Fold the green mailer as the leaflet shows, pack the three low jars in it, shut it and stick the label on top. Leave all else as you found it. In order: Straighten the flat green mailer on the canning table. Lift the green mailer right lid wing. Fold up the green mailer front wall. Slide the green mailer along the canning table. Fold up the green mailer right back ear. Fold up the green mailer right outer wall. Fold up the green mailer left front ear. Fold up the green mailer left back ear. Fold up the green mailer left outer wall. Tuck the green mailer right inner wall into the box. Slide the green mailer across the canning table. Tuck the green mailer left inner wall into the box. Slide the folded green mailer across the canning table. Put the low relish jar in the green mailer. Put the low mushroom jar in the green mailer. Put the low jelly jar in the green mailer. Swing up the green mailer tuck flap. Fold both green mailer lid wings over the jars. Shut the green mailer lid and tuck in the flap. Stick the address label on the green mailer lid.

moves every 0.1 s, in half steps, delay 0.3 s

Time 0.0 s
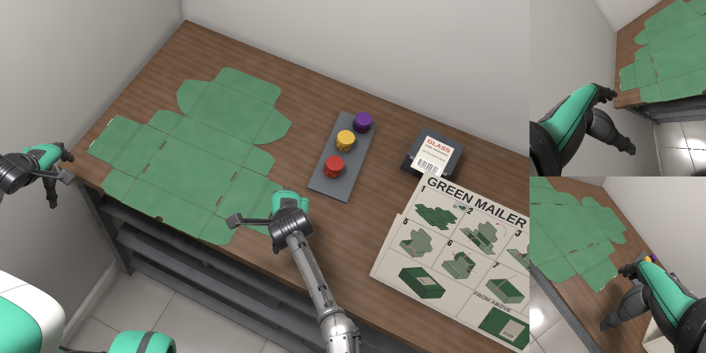C558 R521747371500600500508500600096t515488623i521606624m504606625r487607622l472604602e536671269 L401746394499600500492500400096t515512623i521394624m504394625r487393622l472396602e353757333

hold
R500492500e506508496 L500492500
R501476498e515514487 L501474498e512482492
R501458498e518510484 L501458498e518466484
R501454498e516502488 L499454497e515458480
R499462497e514498493 L499460497e513460480
R500476500e510500498 L500478500e513474481
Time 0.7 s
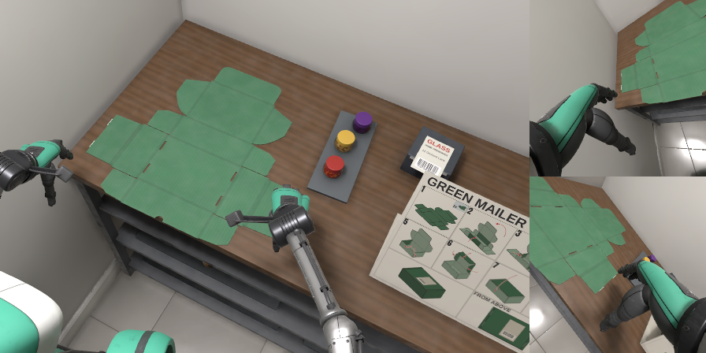C558 R521744371500600501508500600096t515488623i521606624m504606625r487607622l472604602e537672267 L401742394499600500492500400096t515512623i521394624m504394625r487393622l472396602e354755333

R499492502e506506501 L500494504e512492488
R499504502
hold
hold
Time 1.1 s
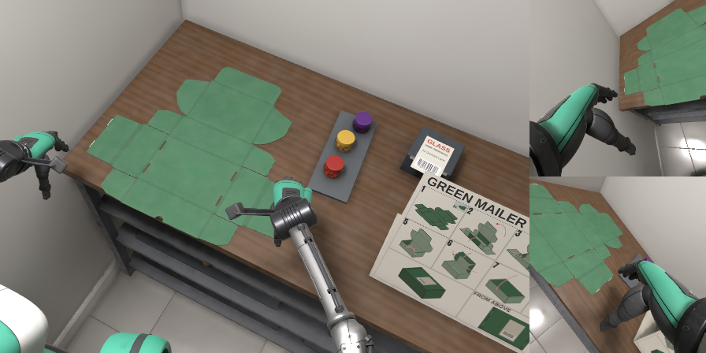C558 R521736371500600501508499600096t515488623i521606624m504606625r487607622l472604602e540673266 L401735393499600500492500400096t515512623i521394624m504394625r487393622l472396602e358747328

hold
L499498497 B500499499
R500498500 B501492490
B503480474
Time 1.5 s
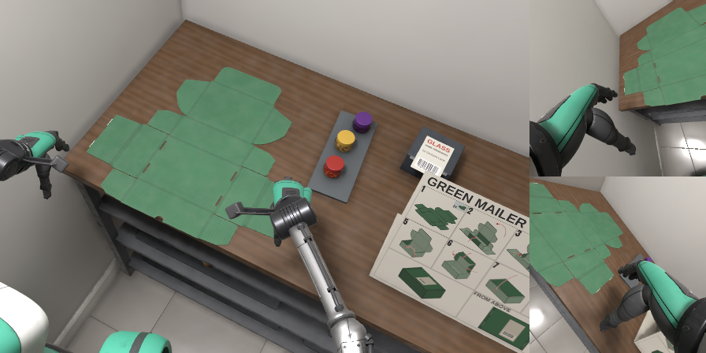C558 R521737371500600500508500600096t515488623i521606624m504606625r487607622l472604602e540673266 L401735394499600500492500400096t515512623i521394624m504394625r487393622l472396602e358747328

B505467458
B506457445
B506450436
B505447432
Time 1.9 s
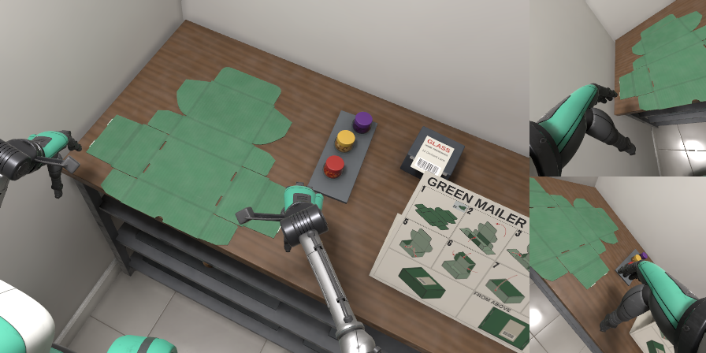C558 R534736364501600500515500599096t515488623i521606624m504606625r487607622l472604602e548673258 L416735395500600500485500401096t515512623i521394624m504394625r487393622l472396602e370748332

B505448433
B505452438
B505460447
B504471461
